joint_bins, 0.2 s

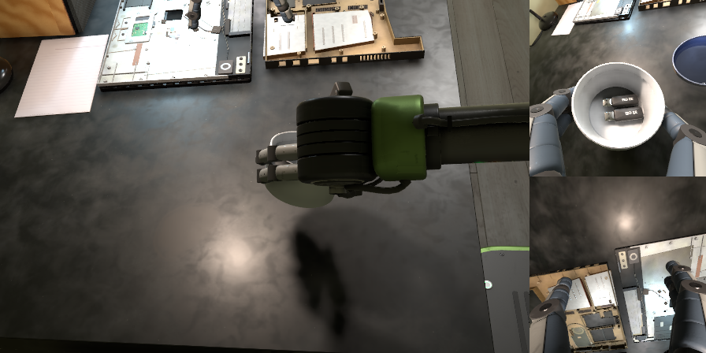R joints 0 39 36 0 -116 0, 600 -221 119, 0 0 -100, 100 0 0, 126, tips 0 -75 146, 12 74 147, -12 74 147. L joints -2 -3 87 36 -95 -1, 482 77 93, 49 -50 -72, -87 -31 -38, 92, tips 0 55 146, 12 -55 147, -12 -53 147. Torso joints 740. Camera 414 640 720, 14 -65 -74, -99 -10 -10

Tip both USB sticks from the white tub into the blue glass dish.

128 128 128 128 128 128 255 128 128 128 128 128 128 128 128 128 108 133 131 105 119 123 155 128 128 128 128 128 128 128 128 128 128
